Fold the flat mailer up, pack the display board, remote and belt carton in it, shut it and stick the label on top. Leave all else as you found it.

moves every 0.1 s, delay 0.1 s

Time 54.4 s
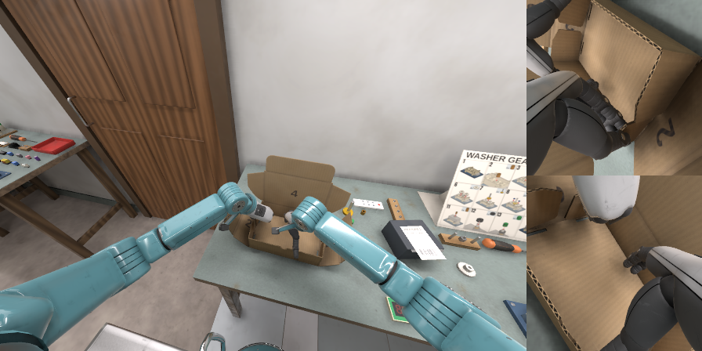C543 R524649329501598478497522598096t515464607i521624611m504626612e577597264 L495646350485581557405473514000t515463624i521450624m505450623e424601286 E513542

R509498501512514498500t500503502
R510499501510516498500
R510499500509517498500t500504503 L499506501i502515493
R509499499509516497500
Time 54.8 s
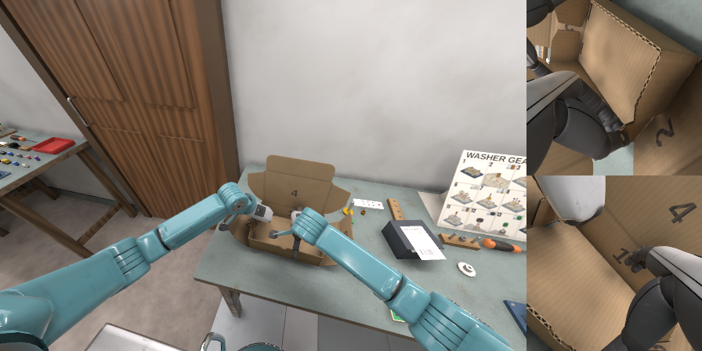C543 R528647330500600494518506598096t515464606i521628609m504628610e578601259 L495646350485581556405473514000t514462624i517450624m505449624e424601286 E513542

R509499499509516497500t501504504e497506494
R509499498509516497500t502505504 Li496512494
R509500497508517497500
R508501496507517496500
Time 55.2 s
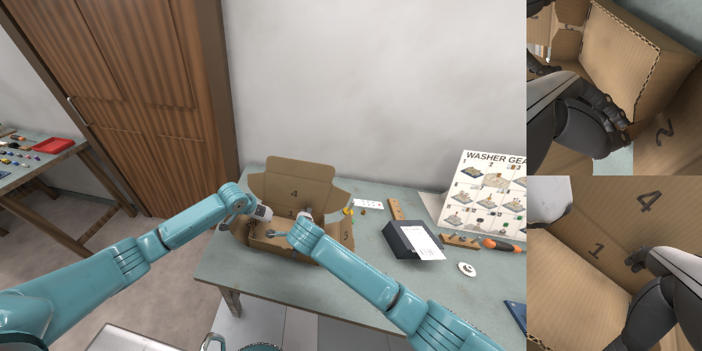C543 R532644329503600506542493590096t514464607i521628609m504628610e575604256 L495646350485581556405473514000t515463624i522450624m505450624e424601286 E513542

R509501496504517496500 Li499514493
R509502496502518496500t503505504
R508502496502519496500t503506504
R508502495501519495500 Lt506473488i502515493
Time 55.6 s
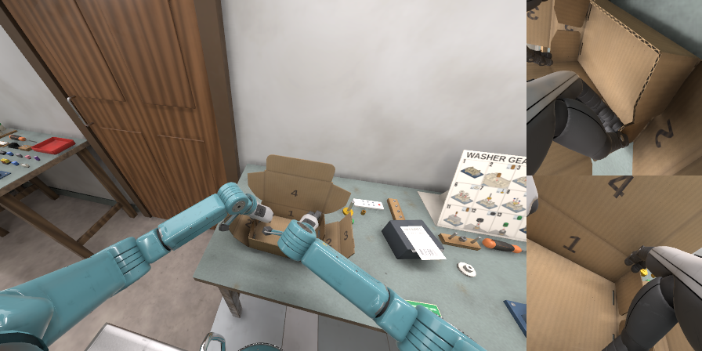C543 R535644327509599508563488577096t514465607i521628609m504628610e570605256 L495646350485581556405473514000t513463624i517450624m505449624e424601286 E513542

R507502495501518495500t504506504
R506503495501517496500t505505504
R504503497500511497500 Lt504472487i497512494
R503504499500505498500
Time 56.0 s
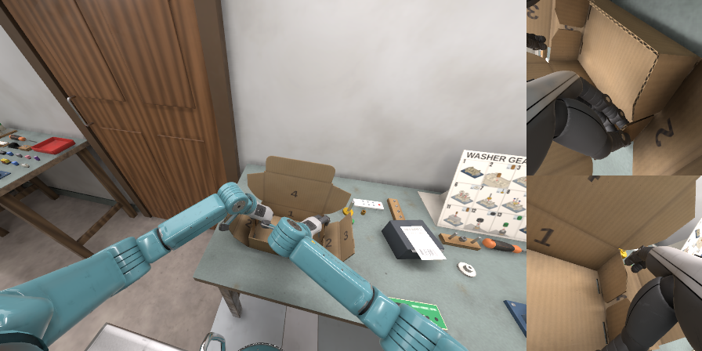C543 R538643324515599506578485561096t513467609i521628609m504628610e564606257 L495646350485581556405473514000t515463624i524451624m505450624e424601286 E513542

Rt506504503
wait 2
Rt506503502
hold
R500501501500500500500 L500501501500500500500
